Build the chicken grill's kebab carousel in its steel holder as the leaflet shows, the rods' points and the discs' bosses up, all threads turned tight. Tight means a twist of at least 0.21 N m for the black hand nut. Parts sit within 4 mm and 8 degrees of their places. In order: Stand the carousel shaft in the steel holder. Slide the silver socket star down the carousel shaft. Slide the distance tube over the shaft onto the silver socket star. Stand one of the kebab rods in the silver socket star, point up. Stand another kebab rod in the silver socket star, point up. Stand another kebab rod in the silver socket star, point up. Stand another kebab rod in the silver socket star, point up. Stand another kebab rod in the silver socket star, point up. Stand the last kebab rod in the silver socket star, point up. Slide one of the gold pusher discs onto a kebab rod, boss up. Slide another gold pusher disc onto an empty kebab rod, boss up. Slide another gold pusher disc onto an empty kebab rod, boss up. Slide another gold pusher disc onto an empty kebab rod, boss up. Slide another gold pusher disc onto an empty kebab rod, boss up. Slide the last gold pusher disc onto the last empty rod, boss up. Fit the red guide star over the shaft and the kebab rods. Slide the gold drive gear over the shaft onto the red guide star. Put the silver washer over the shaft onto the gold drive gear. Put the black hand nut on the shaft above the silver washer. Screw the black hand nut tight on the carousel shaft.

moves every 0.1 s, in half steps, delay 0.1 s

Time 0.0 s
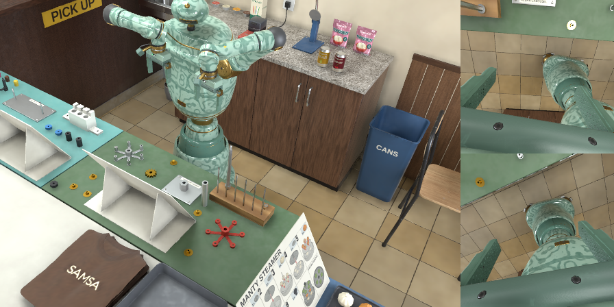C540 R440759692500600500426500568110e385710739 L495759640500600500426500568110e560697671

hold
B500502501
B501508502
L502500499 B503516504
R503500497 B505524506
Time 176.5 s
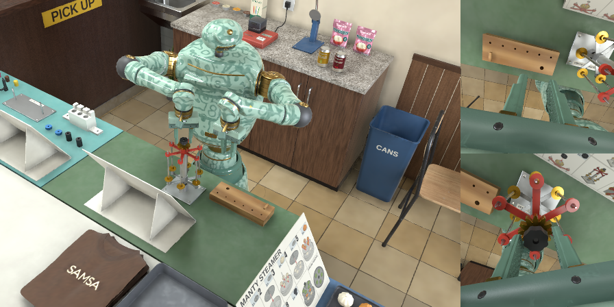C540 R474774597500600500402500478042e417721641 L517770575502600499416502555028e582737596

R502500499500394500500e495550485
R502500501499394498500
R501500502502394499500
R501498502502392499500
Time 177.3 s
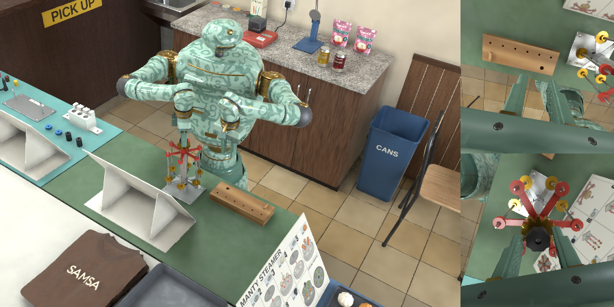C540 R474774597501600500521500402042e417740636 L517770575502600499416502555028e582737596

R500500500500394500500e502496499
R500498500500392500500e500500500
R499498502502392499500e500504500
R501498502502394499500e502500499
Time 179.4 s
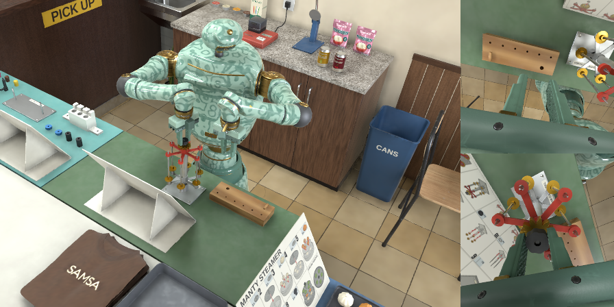C540 R475774596501600500572500570029e417739636 L516770575502600499416502555028e582737596

R498502501499606502500
R498502501499606502500
R498502501499606504500
R498502501501606504500
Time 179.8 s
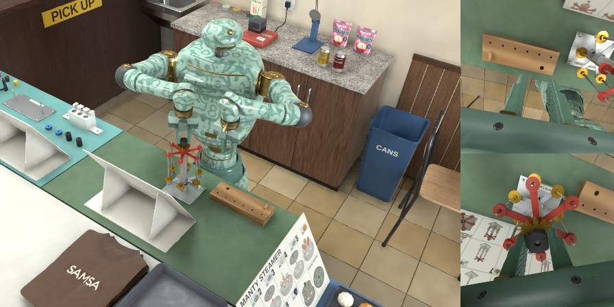C540 R475774596501600499599499488029e416730639 L517770575502600499416502555028e582737596

R498502501501608502500
R498502501499608502500
R499502502499606504500
R499502502501606504500e523452514
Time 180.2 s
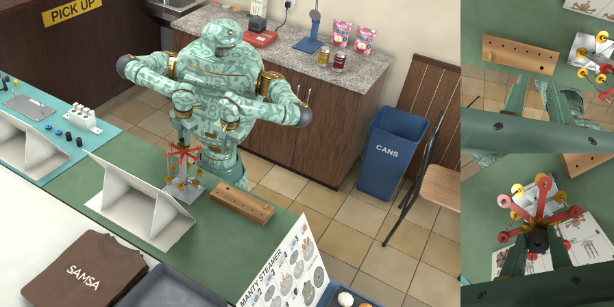C540 R475774596501600499569499428029e417721641 L517770575502600499416502555028e582737596

R498502501501606502500
R496500501501608502500
R499500502501608504500
R499500502501608504500e517476509
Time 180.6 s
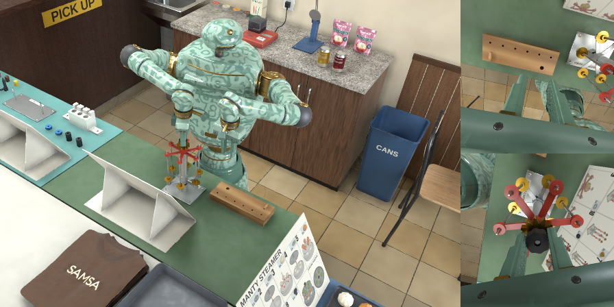C540 R474774596500600500488500401029e421711645 L517770575502600499416502555028e582737596

R499500502499606502500e507492502
R499500502499606502500e499502498
R498500501499606502500e501502498
R498500501499608502500e502500499
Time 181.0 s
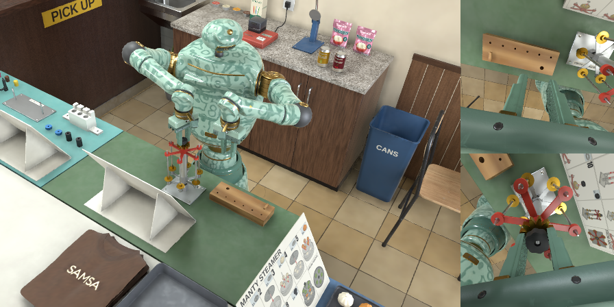C540 R474774596500600501421500438029e423709646 L516770575502600499416502555028e582737596

R500500500499608502500e502500499
R500500500499608502500e499502498
R498500501499606502500e502498499
R499500502499608504500e501498502
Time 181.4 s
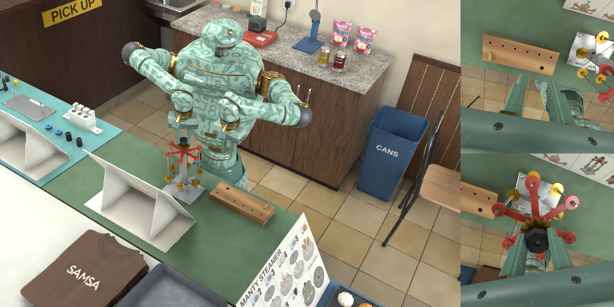C540 R474775596501600501400501502029e423709646 L517770575502600499416502555028e582737596

R499500502499608504500e502500499
R500500500499606504500e502498501
R500500500499606502500e507492502
R501500502499600502500
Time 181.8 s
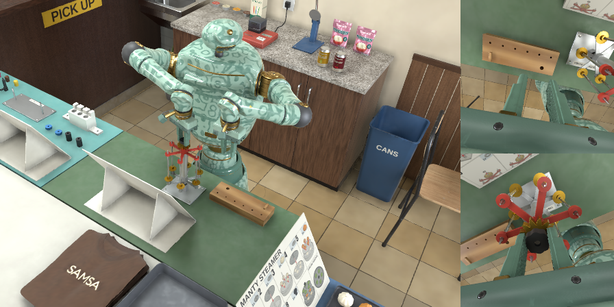C540 R474775596501600501438500578029e423709646 L516770575502600499416502555028e582737596

R499500502501564502500
R499500502501524502500
hold
hold
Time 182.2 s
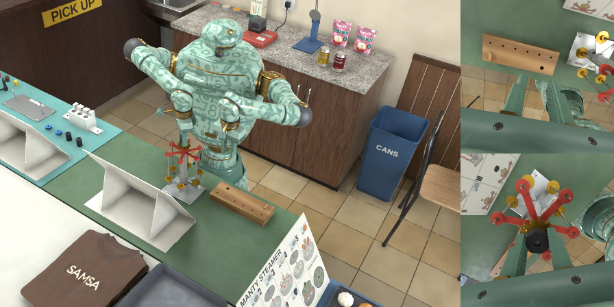C540 R474775596501600500472500596029e425706647 L517770575502600499416502555028e582737596

hold
R501500502501500502513
hold
hold
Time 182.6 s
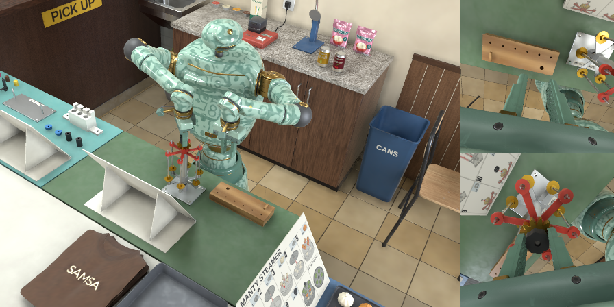C540 R474775596501600500472500596042e425706647 L516770575502600499416502555028e582737596

R500500500500500500500
R500500500500492500500
R501498502500456500500
R501498502502418499500
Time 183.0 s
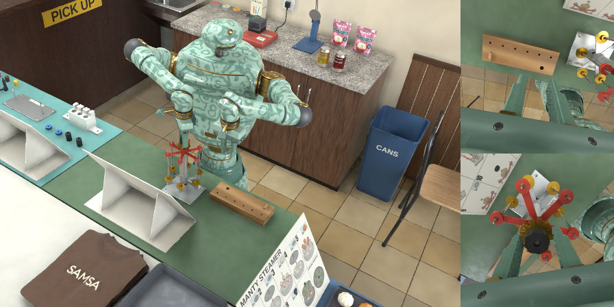C540 R474775596501600500470500595042e425706647 L516770575502600499416502555028e582737596

R499500502501398498500
R498500501499394498500
R501500502499392498500
R501500502502392499500
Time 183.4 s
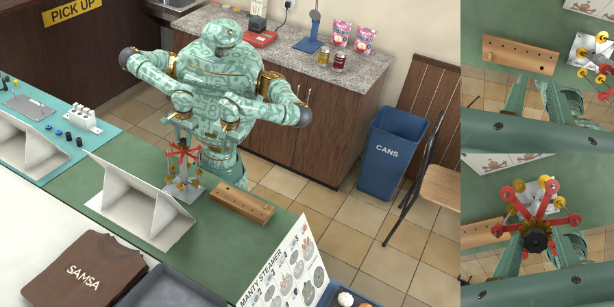C540 R474775596501600500412500547042e420713644 L516770575502600499416502555028e582737596

R501500502502392499500
R500500500500394500500
R500500500500396500500
R501500502502394499500
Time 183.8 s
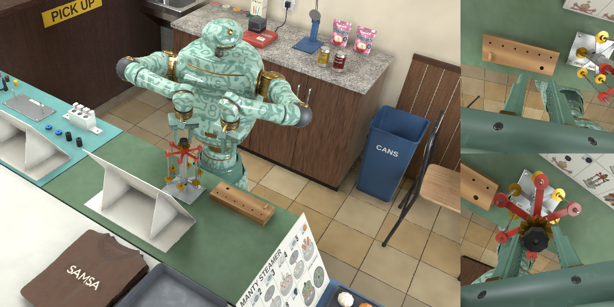C540 R474775596500600500404500471042e417722641 L516770575502600499416502555028e582737596

R502500501501394498500
R501500502499392498500e494552487
R501500502500394500500
R500500500500392500500
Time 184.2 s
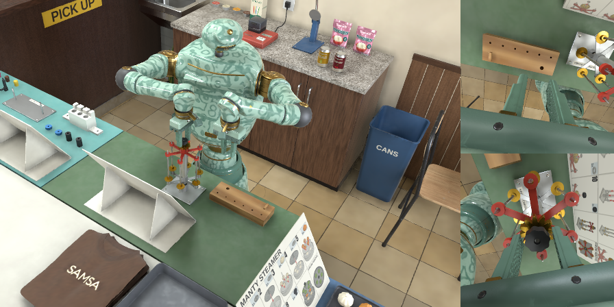C540 R474775597500600500453500412042e416732638 L516770575502600499416502555028e582737596

R502500501502392499500
R501500502502394499500
R501500502499396498500
R501500502499394498500e499516498
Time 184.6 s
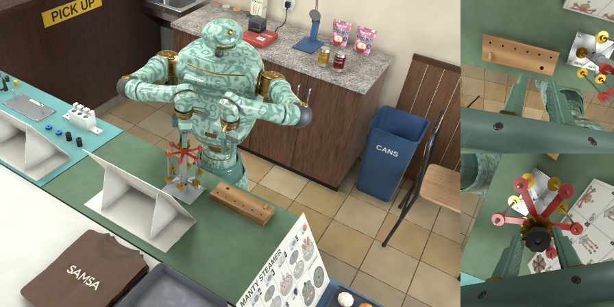C540 R474775596500600500529500404042e417740636 L516770575502600499416502555028e582737596

R501500502500394500500e500500500
R501498502502394499500e502496499
R501498502502392499500e500504500
R500500500501392498500e500504500
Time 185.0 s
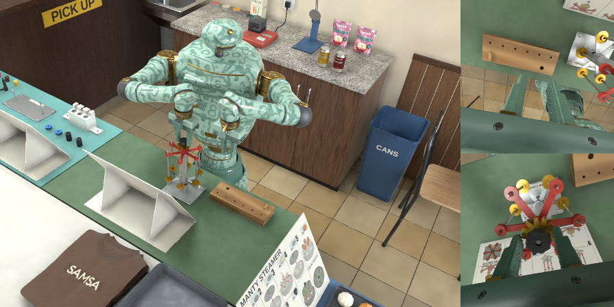C540 R474775597500600500583500444042e417742635 L516770575502600499416502555028e582737596

R500500500499392498500e498502501
R501498502500394500500e500498500
R501498502500394500500e500498500
R501498502502394499500e502498499
